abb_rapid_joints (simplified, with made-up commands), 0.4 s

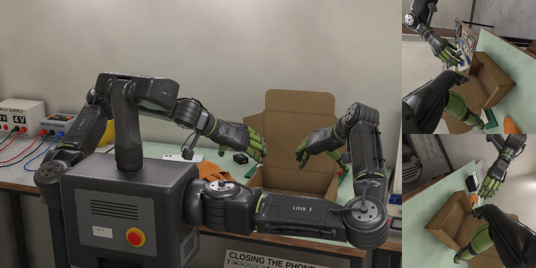R joints 93 95 -62 107 128 -80 -81, 376 -389 969, 55 0 -83, 1 100 1, 96, tips 15 -13 123, 21 105 125, 4 106 125, -12 107 121, -28 104 102. L joints 114 5 -82 112 64 -66 14, 377 -162 974, 70 0 -71, 1 100 0, 96, tips 15 12 123, 21 -102 126, 4 -106 125, -13 -107 122, -28 -104 103. Torso joints 226. Base. Camera -1187 -653 1607, 88 34 -33, 35 -94 -3
T_ROB_R: MoveAbsJ [93.3,94.7,-62.3,107.0,128.1,-79.7,-81.1], v10, fine, tool0;
T_ROB_R: g_MoveTo 96.0;
T_ROB_R: Set_thumb [15.2,-12.5,122.9];
T_ROB_R: Set_index [21.4,104.5,124.7];
T_ROB_R: Set_middle [4.3,106.1,125.1];
T_ROB_R: Set_ring [-12.5,106.5,121.4];
T_ROB_R: Set_little [-28.2,104.1,102.4];
T_ROB_L: MoveAbsJ [114.3,5.3,-82.2,112.4,64.3,-66.4,14.4], v10, fine, tool0;
T_ROB_L: g_MoveTo 96.0;
T_ROB_L: Set_thumb [15.2,12.4,122.9];
T_ROB_L: Set_index [20.6,-101.5,125.5];
T_ROB_L: Set_middle [4.1,-106.2,125.1];
T_ROB_L: Set_ring [-12.9,-106.7,121.9];
T_ROB_L: Set_little [-27.8,-103.6,102.6];
Set_torso [226.0];
Set_base [0.0,0.0,0.0];

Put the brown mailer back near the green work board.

Stop;
